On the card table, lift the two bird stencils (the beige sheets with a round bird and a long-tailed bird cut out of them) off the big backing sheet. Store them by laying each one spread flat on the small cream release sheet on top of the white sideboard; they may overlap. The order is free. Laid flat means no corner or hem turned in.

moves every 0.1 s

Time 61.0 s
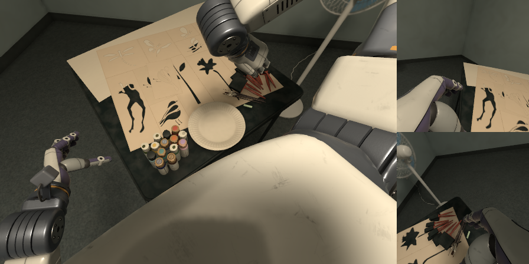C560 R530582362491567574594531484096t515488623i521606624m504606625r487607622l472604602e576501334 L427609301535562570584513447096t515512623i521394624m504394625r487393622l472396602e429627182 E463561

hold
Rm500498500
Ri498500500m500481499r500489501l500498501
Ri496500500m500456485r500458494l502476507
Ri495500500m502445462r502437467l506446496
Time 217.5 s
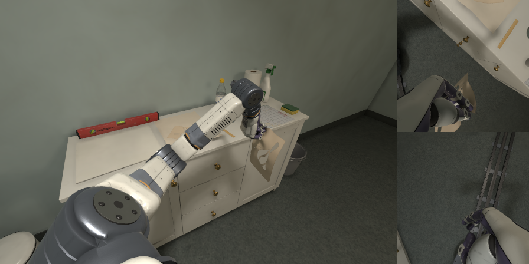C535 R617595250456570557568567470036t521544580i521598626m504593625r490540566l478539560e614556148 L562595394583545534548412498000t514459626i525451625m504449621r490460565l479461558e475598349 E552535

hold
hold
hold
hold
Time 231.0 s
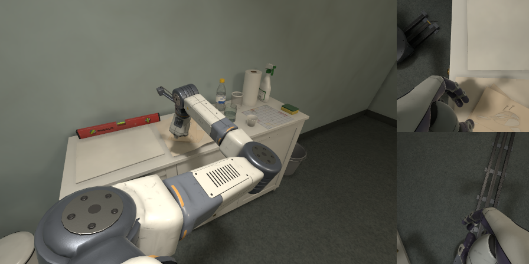C535 R617595250456570557568567470036t521544580i521598626m504593625r490540566l478539560e614556148 L481607417516561577546426549029t515475624i524431625m507431626r490460566l478461560e533579326 E552535

L504484488500508499500e496514498
L502492494e496510500
L501497498500502500500
hold
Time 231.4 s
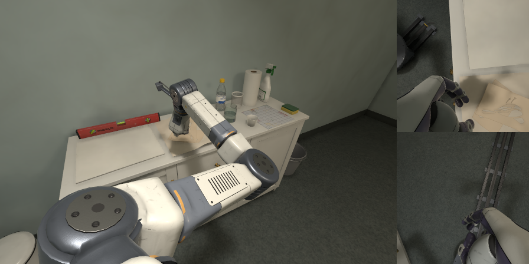C535 R617595250456570557568567470036t521544580i521598626m504593625r490540566l478539560e614556148 L483603413523561576549426545029t515475624i524431625m507431626r490460566l478461560e532583325 E552535

hold
hold
hold
hold
L499500500
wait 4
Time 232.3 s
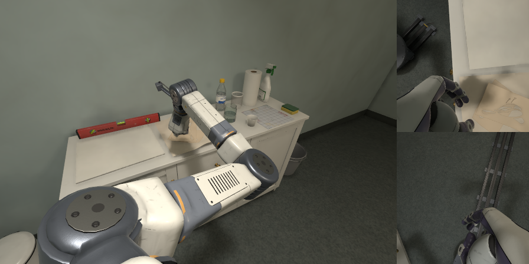C535 R617595250456570557568567470036t521544580i521598626m504593625r490540566l478539560e614556148 L483603413523561576550426545029t515475624i524431625m507431626r490460566l478461560e532583326 E552535

Le504490500
Le512471498
L500500500e516456497
Le514448498
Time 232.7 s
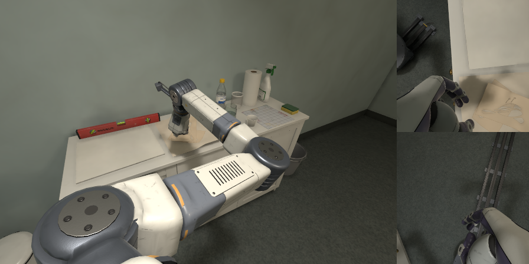C535 R617595250456570557568567470036t521544580i521598626m504593625r490540566l478539560e614556148 L482603413523561576549426545029t515475624i524431625m507431626r490460566l478461560e536574325 E552535

Le510448498
Le506449499
Le501448499
Le496449501
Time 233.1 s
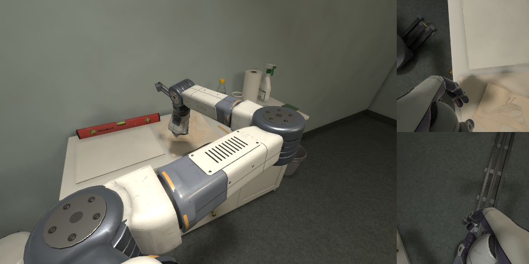C535 R617595250456570557568567470036t521544580i521598626m504593625r490540566l478539560e614556148 L482604413523561576550426545029t515475624i524431625m507431626r490460566l478461560e538553324 E552535

Le492448501
Le487449502
Le483450502
Le479454504
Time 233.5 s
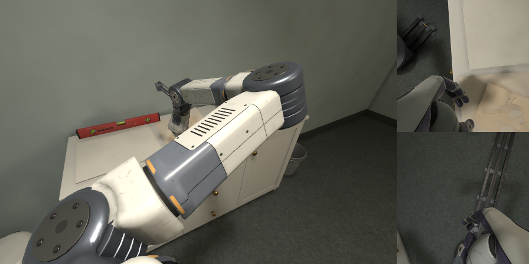C535 R617595250456570557568567470036t521544580i521598626m504593625r490540566l478539560e614556148 L482603413523561576550426545029t515475624i524431625m507431626r490460566l478461560e533532325 E552535

L500500500e476456504
Le473460505
Le471463505
Le470467505
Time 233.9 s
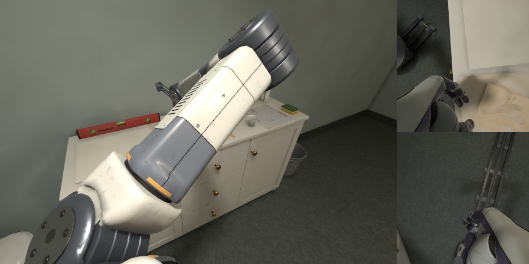C535 R617595250456570557568567470036t521544580i521598626m504593625r490540566l478539560e614556148 L482604413523561576550426545029t515475624i524431625m507431626r490460566l478461560e523515327 E552535

Le469471505
Le470475504
Le471479505
Lt500501500i500498500m500499499e472483505
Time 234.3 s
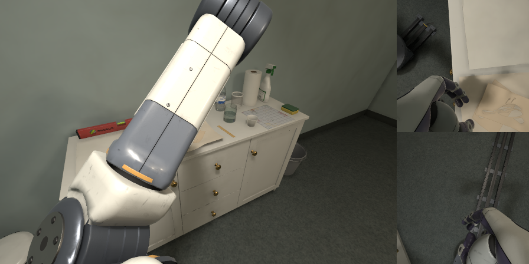C535 R617595250456570557568567470036t521544580i521598626m504593625r490540566l478539560e614556148 L482603413523561576550426545029t515475624i524431625m507431626r490460566l478461560e511505329 E552535

L505498494500502500500t500513500i500487500m500487499e481485499
L511496486500504501500t500522500i500478500m500478500e494486490
L519493474499507502500t500519500e504484480
L526491465499510503500i500490500e508482472
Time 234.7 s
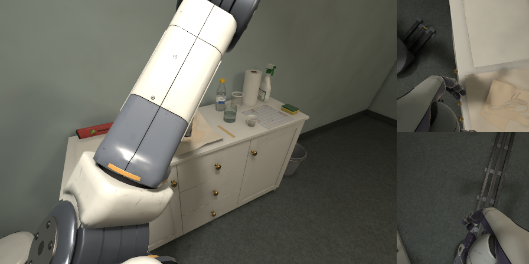C535 R617595250456570557568567470036t521544580i521598626m504593625r490540566l478539560e614556148 L488602406527562574554427542070t515495625i524410625m507410625r490460566l478461560e507498325 E552535

L530490460500512503500e508480467
L530490459500513504500e508481464
L530490460500513504500e507483463
L530490459499513503500e504483463
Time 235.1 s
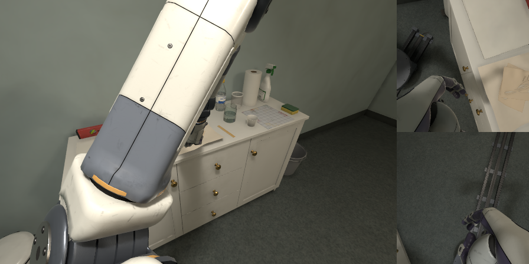C535 R617595250456570557568567470036t521544580i521598626m504593625r490540566l478539560e614556148 L501597389537563568564430530073t515497624i524409625m507409625r490460566l478461560e510490311 E552535

L530490460499513503500e500483465
L529490462499512503500e508489461
L525492468500510503500e518498460
L519494476500508502500e521504465
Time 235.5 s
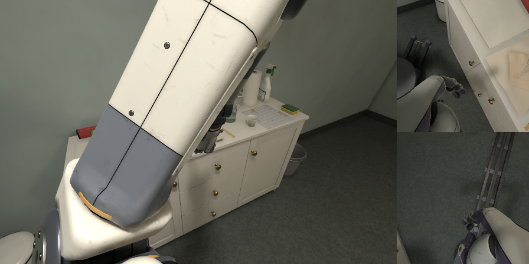C535 R617595250456570557568567470036t521544580i521598626m504593625r490540566l478539560e614556148 L511594376543565562570432521073t515497624i524409625m507409625r490460566l478461560e514486295 E552535

L512497486e514504478
L505499495499502500500e506502491
Le501500499
L499500501
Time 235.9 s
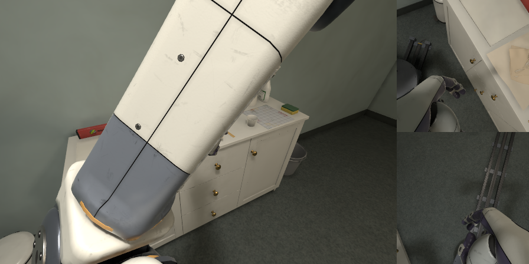C535 R617595250456570557568567470036t521544580i521598626m504593625r490540566l478539560e614556148 L514593372545566560572433519073t515497624i524409625m507409625r490460566l478461560e517487289 E552535

hold
L499501501
L496503510500499501500e499502511
L492507520501498502500e499505522
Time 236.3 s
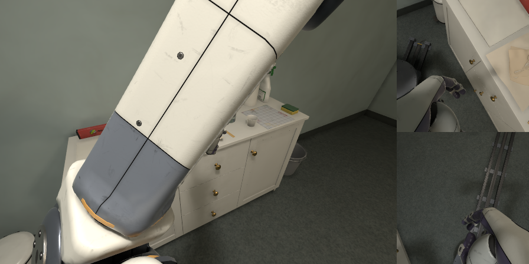C535 R617595250456570557568567470036t521544580i521598626m504593625r490540566l478539560e614556149 L513594375544566561572434519073t515497624i524409625m507409625r490460566l478461560e517487292 E552535

L488511532501496503500e498509534
L485514541501496504500e497513541
L483516546501495504500e497517544
L482516547501495504500e501522542
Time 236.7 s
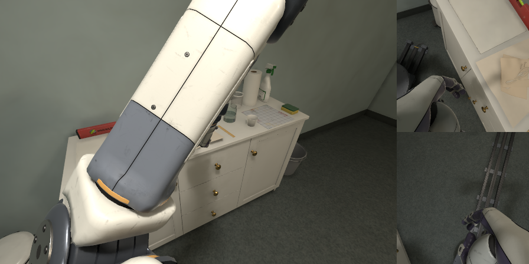C535 R617595250456570557568567470036t521544580i521598626m504593625r490540566l478539560e614556148 L506600391537567564574437523073t515497624i524409625m507409625r490460566l478461560e516492307 E552535

L481516548502494505500e510530537
L481516548502495505500e517538532
L482517547502495505500e520544529
L482516547502495504500e520549528
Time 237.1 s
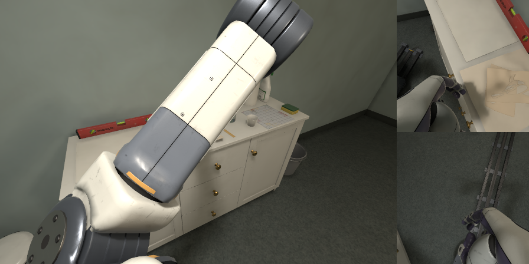C535 R617595250456570557568567470036t521544580i521598626m504593625r490540566l478539560e614556148 L498606411528568567577442527073t515497624i524409625m507409625r490460566l478461560e521506321 E552535

L482516548501495504500
L482516548501495504500
L481516548502495505500
L481517548502495505500
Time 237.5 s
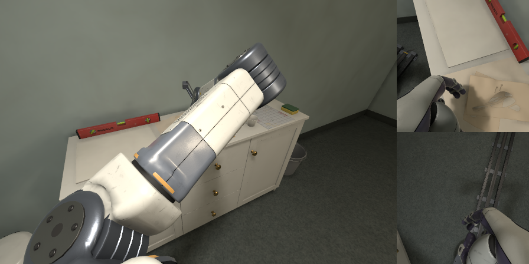C535 R617595250456570557568567470036t521544580i521598626m504593625r490540566l478539560e614556148 L491612428520569570578446531073t515497624i524409625m507409625r490460566l478461560e524527333 E552535

L482517546502495504500
L483517544502495504500e484552527
L484517539e481549523
L486518532501498502500e477541521
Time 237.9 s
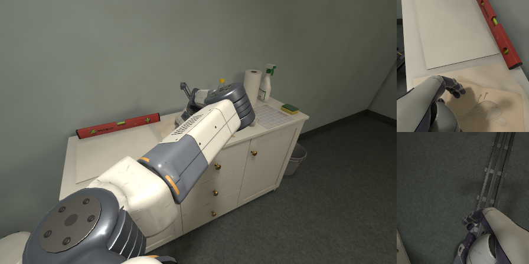C535 R617595250456570557568567470036t521544580i521598626m504593625r490540566l478539560e614556148 L483620448511569572579450536073t515497624i524409625m507409625r490460566l478461560e518548344 E552535

L487519527e473532519
L488520524e469527518
L489521523
L490520521
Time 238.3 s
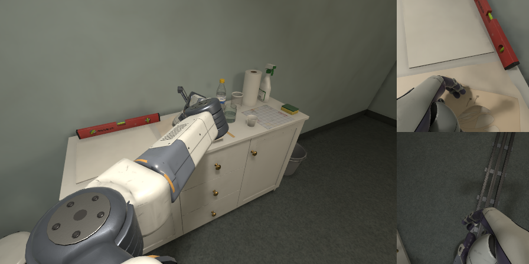C535 R617595250456570557568567470036t521544580i521598626m504593625r490540566l478539560e614556148 L479629458510568572579450536073t515497624i524409625m507409625r490460566l478461560e505560352 E552535

L493518514
L496516507
L500515502
L500513500
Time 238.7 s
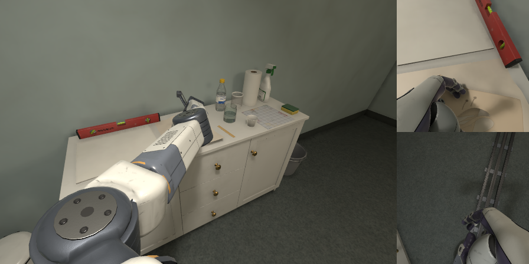C535 R617595250456570557568567470036t521544580i521598626m504593625r490540566l478539560e614556148 L477635460510568572579450536073t515497624i524409625m507409625r490460566l478461560e496569355 E552535

L500508500
L500501501
L500489500
L500479498
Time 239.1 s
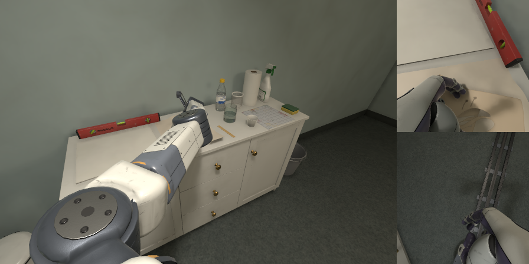C535 R617595250456570557568567470036t521544580i521598626m504593625r490540566l478539560e614556148 L477634460510568572579450536073t515497624i524409625m507409625r490460566l478461560e496569355 E552535

L500475490
L499479480e536468488
L499488469e540466484
L498497464e534469482
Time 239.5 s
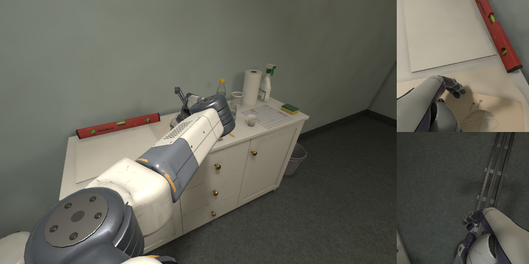C535 R617595250456570557568567470036t521544580i521598626m504593625r490540566l478539560e614556148 L477627451511568572579450535073t515497624i524409625m507409625r490460566l478461560e509557351 E552535

L498505468e526481484
L497510477
L498516488
L499518496
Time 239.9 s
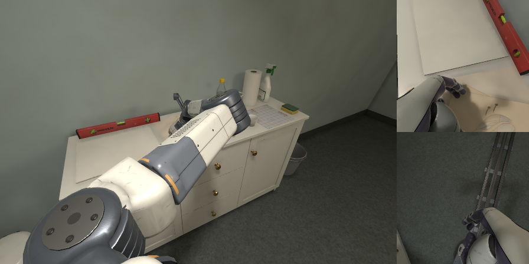C535 R617595250456570557568567470036t521544580i521598626m504593625r490540566l478539560e614556148 L476631443511568572579450536073t515497624i524409625m507409625r490460566l478461560e516552346 E552535

L500518500
L500516500
L500509500
L500501500
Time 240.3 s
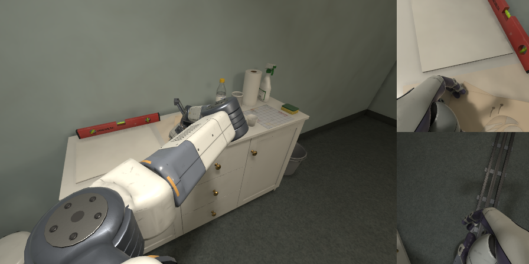C535 R617595250456570557568567470036t521544580i521598626m504593625r490540566l478539560e614556148 L476636443510568572579450536073t515497624i524409625m507409625r490460566l478461560e516557346 E552535

L500489500
L500480499e501481499
L501472498
L501470494500500499500
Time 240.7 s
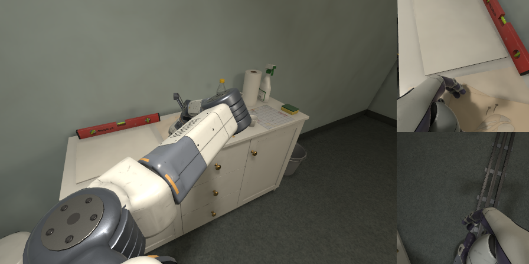C535 R617595250456570557568567470036t521544580i521598626m504593625r490540566l478539560e614556148 L476630443511568572579450536073t515497624i524409625m507409625r490460566l478461560e516552346 E552535

L504470485500499496500
L506471476500498493500
L508472468500497490500e506451483
L508472462500496489500e502446480
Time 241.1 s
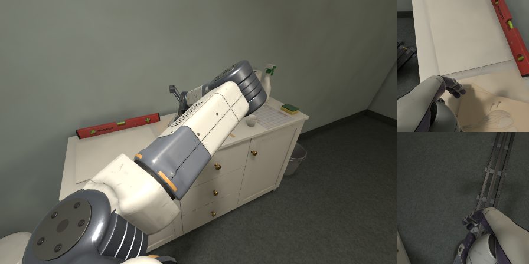C535 R617595250456570557568567470036t521544580i521598626m504593625r490540566l478539560e614556148 L479616432516566573572441538073t515497624i524409625m507409625r490460566l478461560e520535340 E552535

L509472460500496489500e499446477
L509473461499497489500e496449476
L509474463499497490500e494454475
L508477467499497491500
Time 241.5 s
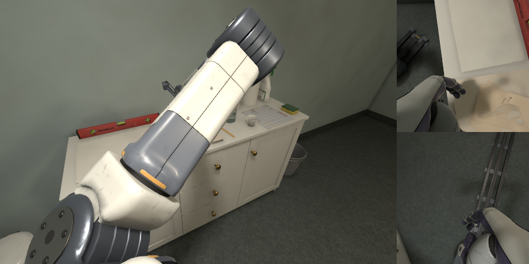C535 R617595250456570557568567470036t521544580i521598626m504593625r490540566l478539560e614556148 L482605416522564574560432541073t515497624i524409625m507409625r490460566l478461560e518514331 E552535

L506482474500498493500
L505488483500499495500
L502495491
hold
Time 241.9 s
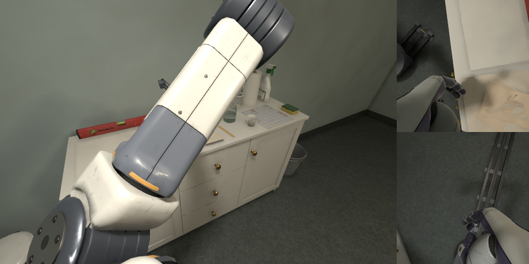C535 R617595250456570557568567470036t521544580i521598626m504593625r490540566l478539560e614556148 L484601410525562574556428542073t515497624i524409625m507409625r490460566l478461560e517505324 E552535

hold
L500500501500500499500
hold
hold
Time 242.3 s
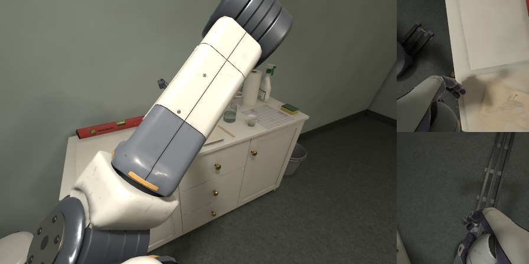C535 R617595250456570557568567470036t521544580i521598626m504593625r490540566l478539560e614556148 L484601410525562574555428542073t515497624i524409625m507409625r490460566l478461560e516505325 E552535

hold
hold
hold
hold
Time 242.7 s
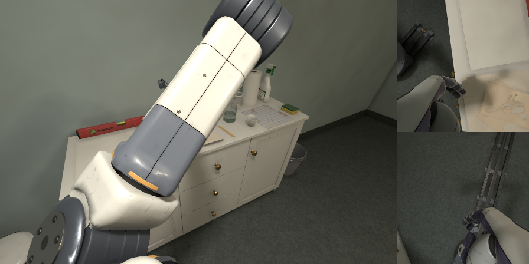C535 R617595250456570557568567470036t521544580i521598626m504593625r490540566l478539560e614556148 L484601410525562574555428542073t515497624i524409625m507409625r490460566l478461560e516505325 E552535

hold
hold
hold
hold
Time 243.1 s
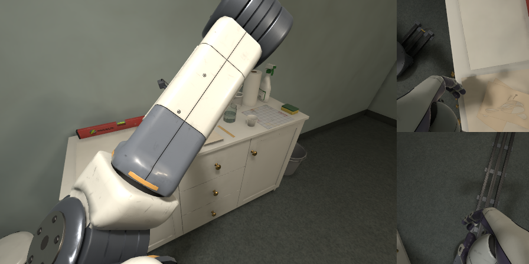C535 R617595250456570557568567470036t521544580i521598626m504593625r490540566l478539560e614556148 L484601410525562574555428542073t515497624i524409625m507409625r490460566l478461560e516505325 E552535

done
